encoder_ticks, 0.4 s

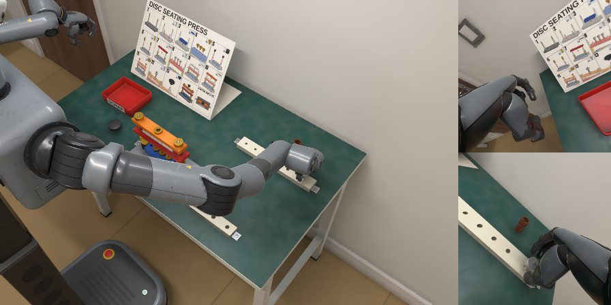R joints 50 62 -77 66 85 -22 5, 673 -415 56, 0 0 -100, 98 20 0, 40, tips 17 19 124, 26 75 125, 6 75 124, -13 41 66. L joints -20 72 6 119 45 -57 43, 491 469 205, 1 -1 -100, -97 -26 0, 19, tips 17 -22 108, 26 -70 109, 6 -44 75, -13 -40 67. Torso joints 730. Base. Camera -95 -816 1222, 44 43 -79, 69 -72 0
2622,2749,1172,2797,3017,1794,2104,40,17,19,124,26,75,125,6,75,124,-13,41,66,1824,2862,2113,3404,2559,1403,2537,19,17,-22,108,26,-70,109,6,-44,75,-13,-40,67,730,0,0,2048

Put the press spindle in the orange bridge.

2630,2747,1155,2793,3025,1803,2104,40,17,19,124,26,75,124,6,75,124,-13,41,67,1823,2862,2114,3404,2560,1403,2537,19,17,-22,108,26,-70,109,6,-44,75,-13,-40,66,730,0,0,2048
